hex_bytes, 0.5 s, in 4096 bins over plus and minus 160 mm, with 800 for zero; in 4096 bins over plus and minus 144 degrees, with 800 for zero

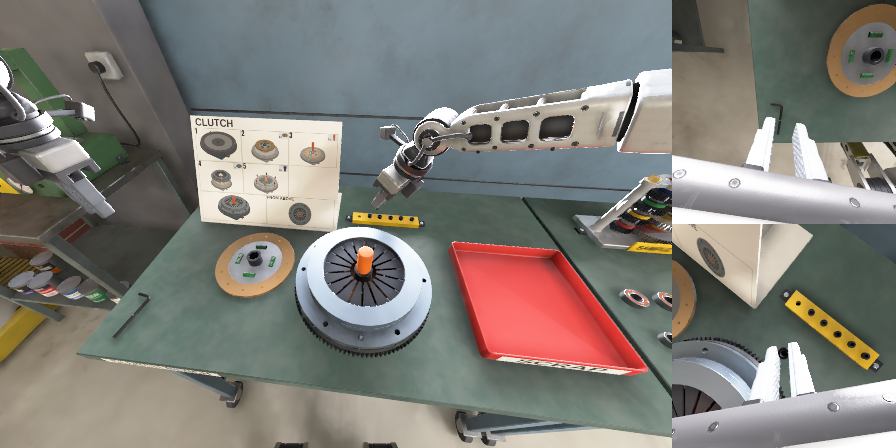R 107 345 426, -29 92 28, 71 0 71, 12. L -419 258 298, 0 100 0, 94 0 -34, 22. Base. Head 0 45. Camera 490, 0 71 71, 100 0 0

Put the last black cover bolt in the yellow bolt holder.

9AB94CCEB7B48008ADFFF800800800800800800CD7800800800800800
